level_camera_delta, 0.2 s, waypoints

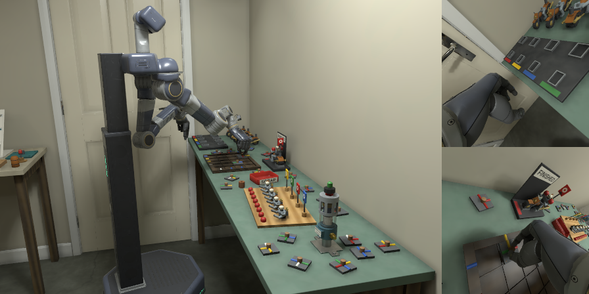R 107 528 1890, -6 100 2, 82 6 -56, 3, tips 15 33 124, 16 58 125, 7 44 65, -10 42 57, -22 42 52. L -221 487 2128, 0 100 0, -12 0 -99, 20, tips 15 -22 125, 15 -71 126, 7 -43 74, -10 -41 66, -21 -39 60. Base. Camera 566, -1 25 97, 100 2 0

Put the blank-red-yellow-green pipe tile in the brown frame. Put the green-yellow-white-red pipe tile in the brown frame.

R502502499500500499497t501507498i501493498m500500501r500500500l501499501 L500500500500500500501t500500500i500500500m500499499r500500499l500500500 B500500500
